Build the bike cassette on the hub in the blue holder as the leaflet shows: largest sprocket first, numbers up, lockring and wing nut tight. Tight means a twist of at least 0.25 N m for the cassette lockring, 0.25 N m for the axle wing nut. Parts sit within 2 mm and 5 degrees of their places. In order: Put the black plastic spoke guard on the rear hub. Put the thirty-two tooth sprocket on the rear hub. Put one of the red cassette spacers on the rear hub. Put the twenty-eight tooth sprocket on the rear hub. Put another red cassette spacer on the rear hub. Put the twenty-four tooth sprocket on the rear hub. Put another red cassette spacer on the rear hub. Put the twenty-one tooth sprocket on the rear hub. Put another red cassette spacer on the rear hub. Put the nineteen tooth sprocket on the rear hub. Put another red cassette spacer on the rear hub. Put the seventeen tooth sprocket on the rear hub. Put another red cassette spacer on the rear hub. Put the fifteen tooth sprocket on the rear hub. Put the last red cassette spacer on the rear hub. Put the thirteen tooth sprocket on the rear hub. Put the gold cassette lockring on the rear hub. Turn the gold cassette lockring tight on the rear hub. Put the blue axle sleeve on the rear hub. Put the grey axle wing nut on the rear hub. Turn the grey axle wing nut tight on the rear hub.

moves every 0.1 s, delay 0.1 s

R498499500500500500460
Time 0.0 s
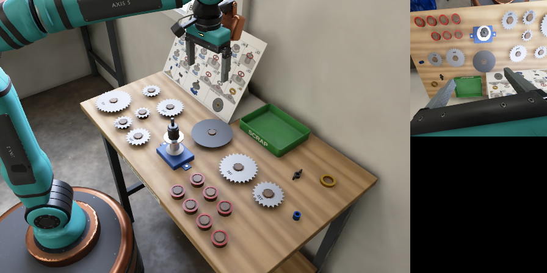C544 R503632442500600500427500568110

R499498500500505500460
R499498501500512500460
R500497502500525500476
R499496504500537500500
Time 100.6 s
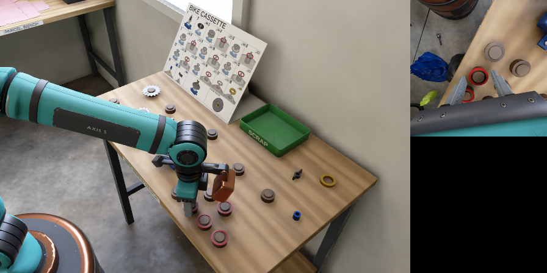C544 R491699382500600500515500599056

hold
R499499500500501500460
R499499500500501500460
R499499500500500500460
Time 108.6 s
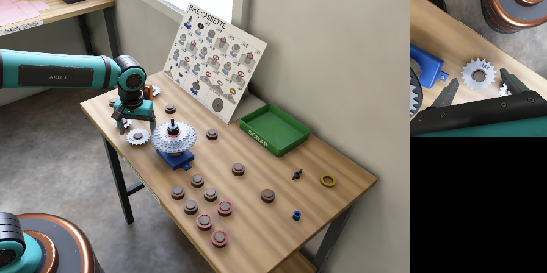C544 R446698451499600499401499514094

hold
hold
hold
R499499500500500500460
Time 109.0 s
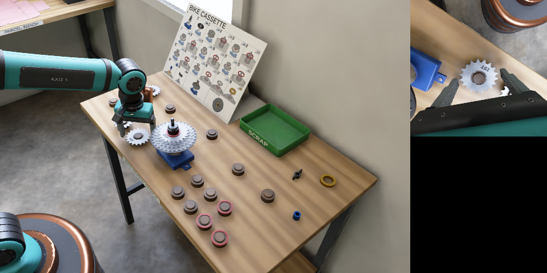C544 R446700451499600499401500514094

R499499500500500500460
R499499500500500499460
R499499499501500499490
R499496499501500500490
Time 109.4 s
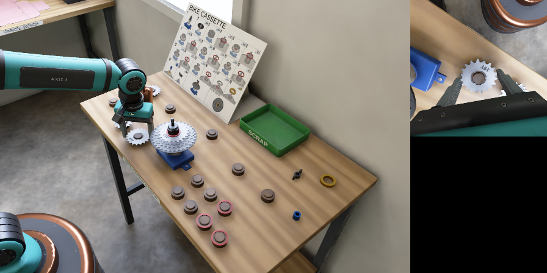C544 R446700451500600499401500514079

R500491499500500500490
R501481499
R502469499
R504456497
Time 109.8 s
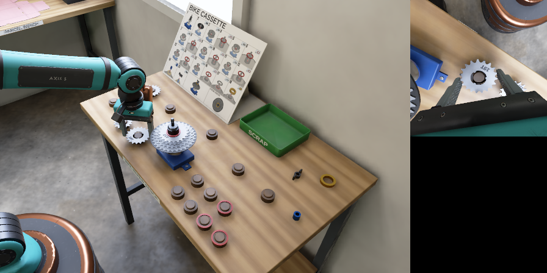C544 R446698451500600500401500514079

R508447494
R512441492
R515439491
R519442489
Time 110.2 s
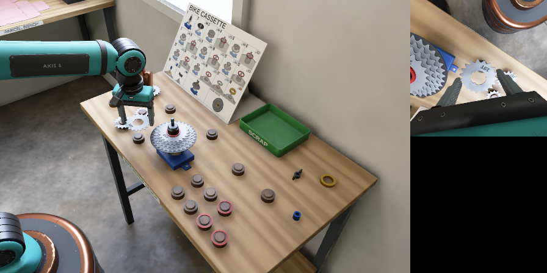C544 R449681449500600500401500514079

R524451485
R534465479500501500500
R543480474
R550493471
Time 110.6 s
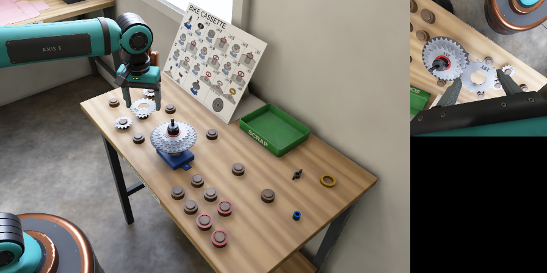C544 R457663444500600500401500514079

R549501471
R540510476
R526519483
R513523491
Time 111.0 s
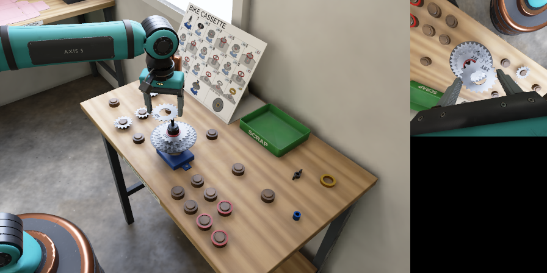C544 R474663435499600500401499515079

R504521497
R500514499
R499507500
hold
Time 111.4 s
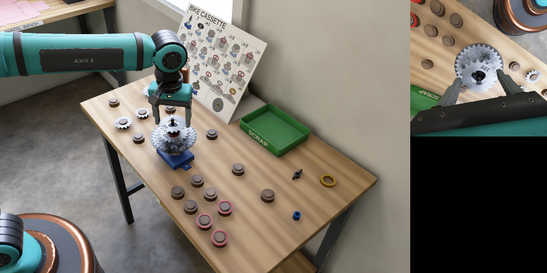C544 R478670432500600500401500515079

R499499500
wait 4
R499501500
R499505500
R498510500
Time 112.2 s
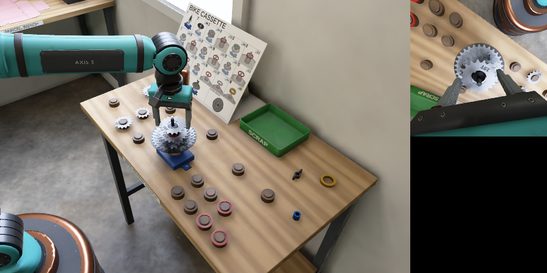C544 R478671432500600500401500515079

R498514500
R499514500500499500500
R499510500
R499504500
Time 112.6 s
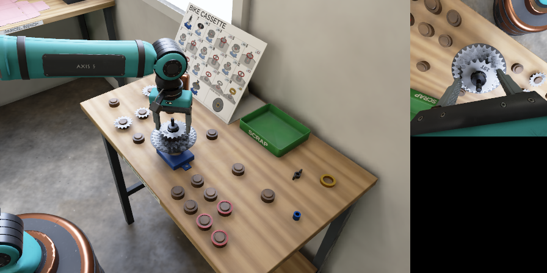C544 R478676432500600500401500515079

hold
hold
hold
R499499500500500500514
hold
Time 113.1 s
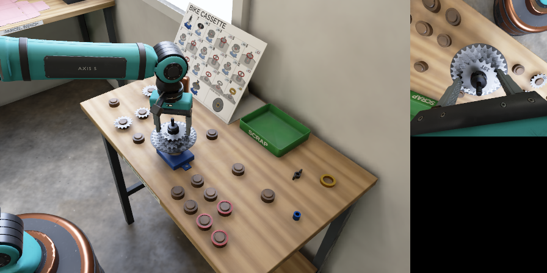C544 R478677432500600500401500514079

hold
hold
R499496499
R500491498
R505486491
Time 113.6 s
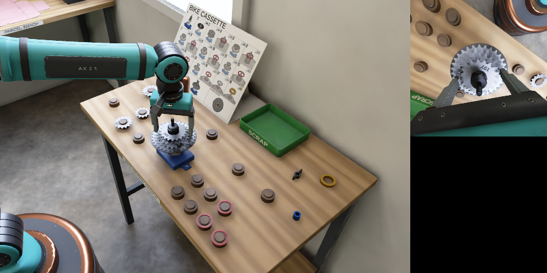C544 R478677432499600500401499514093

R512483481
R521487468500500499463
R528496459
R533506453
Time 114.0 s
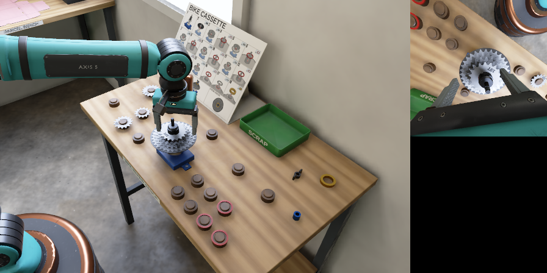C544 R482673427500600500401500514093

R534516451
R534521451
R533523452
R533524453
